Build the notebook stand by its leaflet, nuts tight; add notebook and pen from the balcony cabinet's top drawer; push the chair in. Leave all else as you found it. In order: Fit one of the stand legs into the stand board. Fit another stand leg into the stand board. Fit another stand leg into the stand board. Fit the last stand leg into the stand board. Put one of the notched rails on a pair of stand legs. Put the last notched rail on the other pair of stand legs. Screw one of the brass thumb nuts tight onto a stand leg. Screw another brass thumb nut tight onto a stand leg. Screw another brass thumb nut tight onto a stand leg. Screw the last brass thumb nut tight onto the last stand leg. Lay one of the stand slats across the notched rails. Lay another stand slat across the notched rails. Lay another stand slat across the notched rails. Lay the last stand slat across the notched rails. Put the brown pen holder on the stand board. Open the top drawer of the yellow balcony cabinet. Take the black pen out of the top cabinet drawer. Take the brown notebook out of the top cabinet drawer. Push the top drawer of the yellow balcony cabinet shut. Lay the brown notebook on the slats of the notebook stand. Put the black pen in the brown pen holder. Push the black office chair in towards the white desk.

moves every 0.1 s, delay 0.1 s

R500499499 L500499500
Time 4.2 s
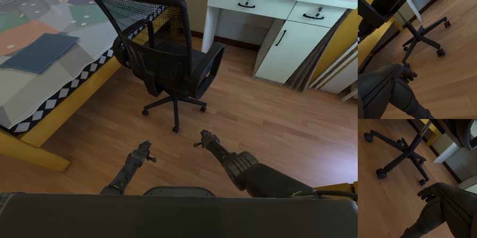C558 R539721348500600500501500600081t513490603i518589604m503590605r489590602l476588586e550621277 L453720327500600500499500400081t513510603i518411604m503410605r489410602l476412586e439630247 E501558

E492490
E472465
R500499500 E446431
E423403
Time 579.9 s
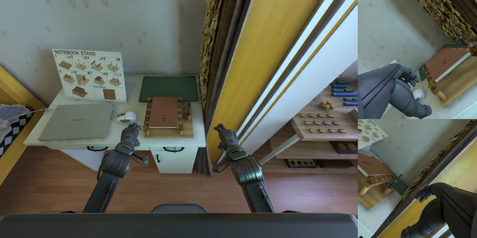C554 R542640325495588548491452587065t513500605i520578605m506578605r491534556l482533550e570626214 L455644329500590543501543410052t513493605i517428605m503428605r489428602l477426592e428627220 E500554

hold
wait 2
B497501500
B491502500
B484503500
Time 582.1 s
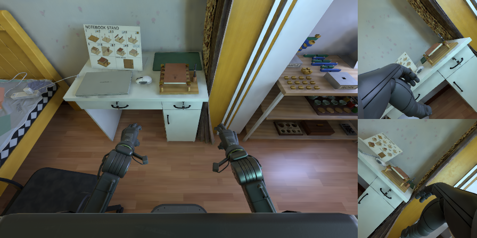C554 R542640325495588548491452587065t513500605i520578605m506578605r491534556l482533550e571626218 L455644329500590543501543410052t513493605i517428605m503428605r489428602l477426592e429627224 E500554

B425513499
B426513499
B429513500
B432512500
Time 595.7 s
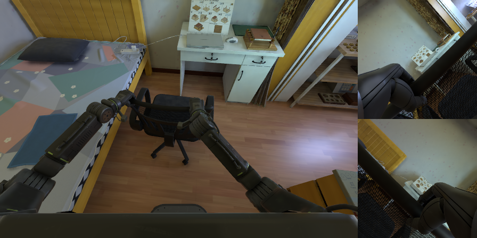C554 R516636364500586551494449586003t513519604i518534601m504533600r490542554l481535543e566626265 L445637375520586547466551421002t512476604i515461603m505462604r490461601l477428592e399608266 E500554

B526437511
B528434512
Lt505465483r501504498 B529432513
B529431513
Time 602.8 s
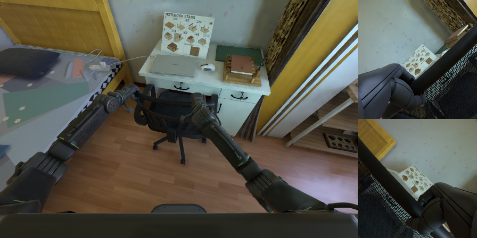C554 R518637372499587550492450586002t514517604i517532600m504531598r491540552l481535543e567624272 L447637386519587546466550421002t513474604i516459604m504460605r490459602l477429592e405606278 E500554

Rm499497497
hold
hold
R500499505m500497498 L499500501
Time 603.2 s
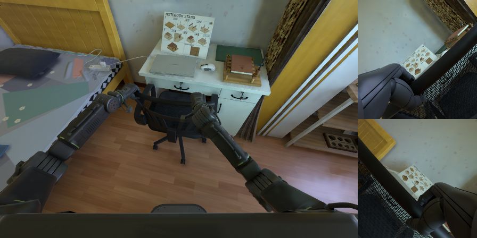C554 R518637372499587550492450586002t514517604i517532600m504531598r491540552l481535543e567624272 L447637386519587546466550420002t513474604i516459604m504460605r490459601l477429592e405606278 E500554

R501499508 L500500504
L500500505
R502499508i499495497
Ri499496498m500498499
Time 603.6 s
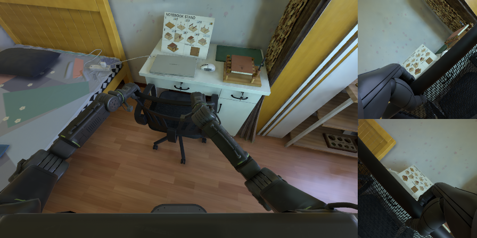C554 R518637373499587550492450586002t514516604i517531600m504531598r491540551l481535543e567623273 L448637388519587546466550420002t513474604i516460604m504460604r490459601l477429592e406606280 E500554

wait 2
Rt501519496i499498498m500499499 Lt502482494i500508496m500506496r501504498
Rt500501500i500500499m500500499r500500501 Lt500499500i500500501m500500501r500499500
Rt500499500i500501500m500501500r500500501 Lt500501500i500499500m500499500l500499500
R502500505i500503501m500503501r500501500 Lt500501500i500498500m500498500r500498500
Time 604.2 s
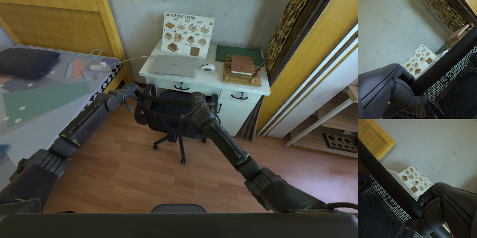C554 R518637374499586550493450586004t515514604i517531599m504530597r491539551l481535543e567623274 L448637388519586546466550421004t513476604i517459604m504460604r490459601l477429592e406605281 E500554

Rt499502500i500504501m500503501 Lt500500499i500499499m500497500r500497500
Rt499503500i500504501m500504501 Lt500501499i500497500m500496500r500496500l501499500
Rt498500500i502516504m500516504r500499500l501499502 Lt500505500i500488501m500487501r500488500l500491498
Rt498497500i502526505m500526506r500497501l500499503 Lt500511500i500482502m500483501r500485501l500487495
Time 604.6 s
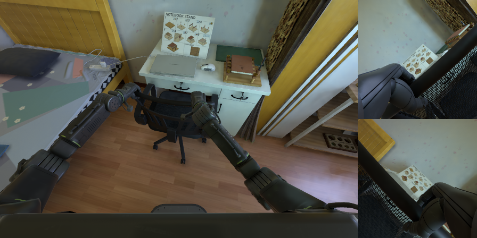C554 R518637374499586551493449586013t515508604i517535600m504533598r491540552l481535543e567623273 L447638388519586547466551421009t513479604i517457604m504457605r490456601l477428592e406606279 E500554

Rt497491500i502529504m501527505r501495503l501498504 Lt500515500i500482501m500481501r500482501l499486494
Rt497488500i501521502m501524503r501497502l500500503 Lt500516500i501479500m500482500r500482501
Rt497489499i501515500m501517501l500500501 Lt500509500m500486500
Ri501509500r500499500l500500501 Lt500502500m500490500r499490500
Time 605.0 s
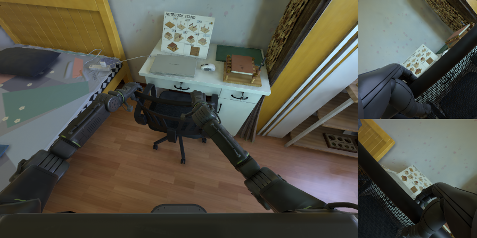C555 R518637374499586551493449586051t513500604i519564605m505563604r491536554l482534547e567623272 L447638388519586547466551421044t513493604i517437605m504437606r490437602l476413586e406606279 E500554

Rt500501500l500500501 Lt500498500
Rt501505501
Rt502507501r500499501l500500501
Rt501507501 Ll500501500
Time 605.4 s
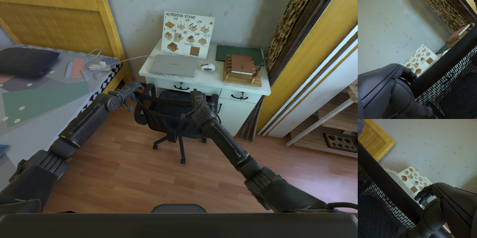C555 R518637374499586551493449586064t511496604i520573605m505573605r491535554l482534548e567623272 L447638388519586547466551421055t513495604i517427605m504427606r489427602l476412586e406606279 E500554

Rt501506500 Ll500502501
Rt500505500r500499501l500500501 Ll500502501
Rt500504500 Ll500502501
Rt500503500 Ll500502501
Rl501499501 Ll500502501
Ll501504502
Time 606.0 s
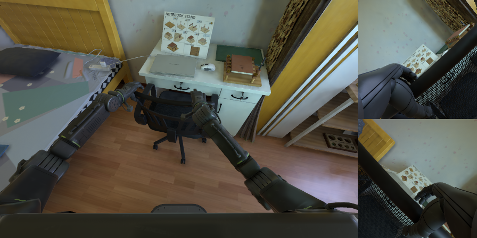C555 R518637374499586551493449586055t513505604i520573605m505573605r492534556l482534549e567623272 L447638388519586547466551421055t513495604i517427605m504427606r489427602l476415587e406606279 E500554

Rt500502500 Ll501504502
Ll500504502
Ll500504502
Ll500504502
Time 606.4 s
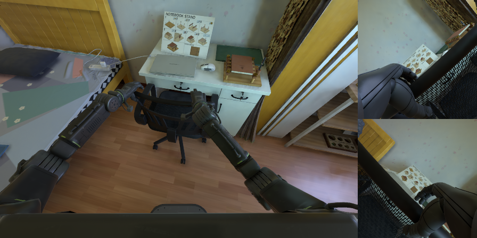C555 R518637374499586551493449586055t513506604i520573605m505573605r492534556l482533550e567623272 L447638388519586547466551421055t513495604i517427605m504427606r489427602l477420590e406606279 E500554

Rt499502501 Ll500504502
R500494496t499496501i500505500m500505501 L500494496t500505500i500494501m500495500r500494500l500499499
R500485491t499490500i500510500m500510500 L498485491t500510500i500490501m500490500r500490500l500494497
R500475484t500489499 L495475484i500491500l500493497
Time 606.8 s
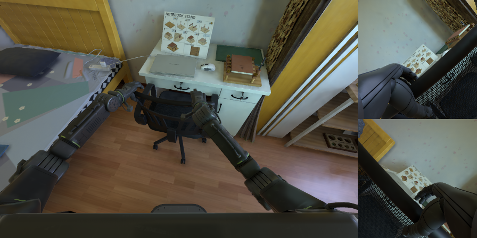C555 R518636373499586551493449586060t512503605i520575606m505575605r492534556l482533550e567623272 L447637387520586547466551421060t513497605i518424606m504424606r489424603l477423591e406606279 E500554

R500469478t500491499m500506500 L493469478
R497470468t500497500e508502493 L491470469
R492476457t500501500 L490476457
R487484447 L489484447
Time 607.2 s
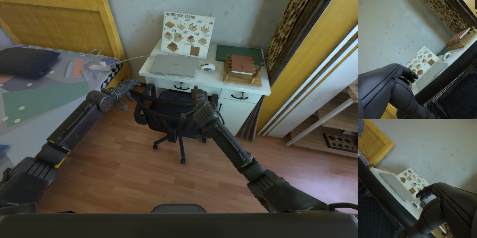C555 R518627366499586551493449586077t512493604i520583606m505583605r492534556l482533550e568623271 L445628380519586547466551421075t513505604i518417605m504417606r489417602l476417588e401605274 E500554

R484491441 L489490440500500500500
R484495443 L490495441
R486497450 L492497449
R490499464499500500500e497506481 L495499463
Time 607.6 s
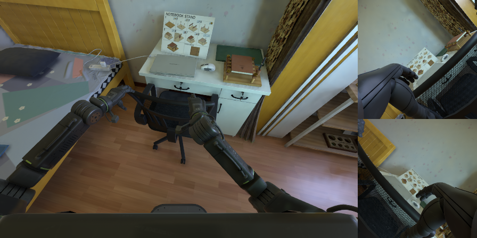C554 R513624350499586551493449586075t512495604i520583606m505583605r492534556l482533550e569627263 L441625363519586547467551421075t513505604i518417605m504417606r489417602l476417588e393605260 E500554

R494499479e499502490 L498499478
R498500490e500500497 L500500490
hold
hold
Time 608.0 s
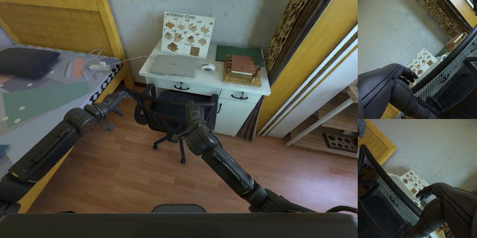C554 R511624343499586550493450586075t512495604i520583606m505583605r492534556l482533550e568628258 L440625356519586547467551421075t513505604i518417605m504417606r489417602l476417588e389603252 E500554

hold
hold
hold
hold
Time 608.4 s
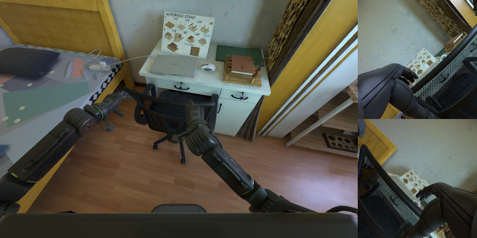C554 R511624342499587550493450586075t512495604i520583606m505583605r492534556l482533550e568628258 L440625356519586547467551421075t513505604i518417605m504417606r489417602l476417588e389603251 E500554

hold
hold
hold
hold
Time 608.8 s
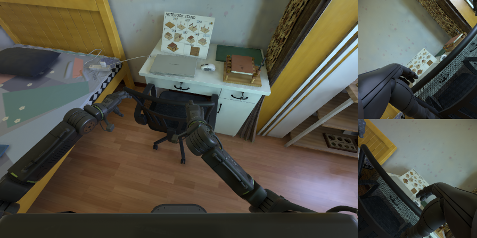C554 R511624342499587550493450586075t512495604i520583606m505583605r492534556l482533550e568628257 L440625356519586547467551421075t513505604i518417605m504417606r489417602l476417588e389603251 E500554

done
